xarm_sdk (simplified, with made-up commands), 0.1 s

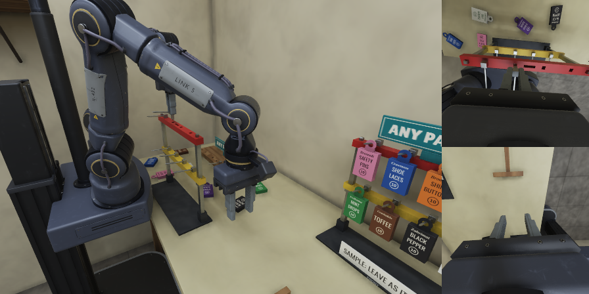R 293 -510 224, 0 0 -100, -100 -5 0, 40. L 291 -60 368, 0 0 -100, 6 -100 0, 13. Base. Camera 49 -870 559, 44 81 -38, 87 -49 -2
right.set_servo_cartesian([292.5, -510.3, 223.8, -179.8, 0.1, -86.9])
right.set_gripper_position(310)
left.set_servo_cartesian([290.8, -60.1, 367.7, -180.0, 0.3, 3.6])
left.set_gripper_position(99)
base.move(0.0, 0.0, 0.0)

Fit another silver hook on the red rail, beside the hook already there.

right.set_servo_cartesian([292.2, -510.4, 223.8, -179.8, 0.1, -86.9])
left.set_servo_cartesian([291.6, -60.0, 365.2, -180.0, 0.3, 3.6])
left.set_gripper_position(0)
base.move(0.1, 0.1, 0.0)
